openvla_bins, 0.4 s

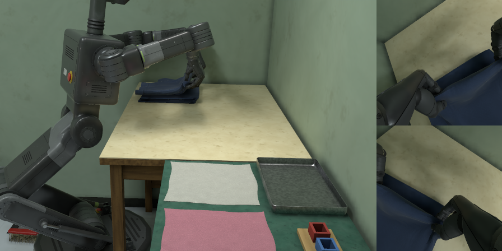R 3 -189 1950, -51 74 44, 85 51 13, 3, tips 19 31 125, 20 49 125, 4 50 123, -12 45 121, -27 49 109. L 13 -250 2125, -53 84 15, -85 -51 -12, 4, tips 15 -27 124, 21 -44 124, 4 -46 125, -12 -47 122, -27 -88 110. Base. Camera 559, 2 -94 -34

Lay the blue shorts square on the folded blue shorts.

132 131 129 128 128 128 1 128 128 128 128 128 128 128 128 128 128 128 128 128 128 128 132 131 129 129 128 130 0 128 128 128 128 128 128 128 128 128 128 128 128 128 128 128 128 128 128
